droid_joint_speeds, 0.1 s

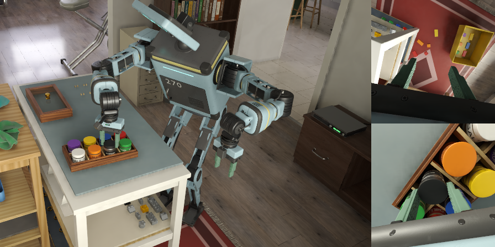R joints 118 8 -81 58 -97 95 31, 633 -56 82, 1 1 -100, 31 -95 0, 52. L joints 134 61 -100 85 96 -92 5, 549 435 117, 0 0 -100, 32 95 -1, 62. Torso joints 348. Base. Camera 1720 803 1072, -76 -36 -53, -48 87 9

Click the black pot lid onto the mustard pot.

[-0.05, 0.02, -0.02, 0.02, -0.02, -0.05, 0.00, 0.62, 0.00, 0.00, 0.00, 0.00, 0.00, 0.00, 0.00, 0.43, 0.000, 0.000, 0.000, 0.00]
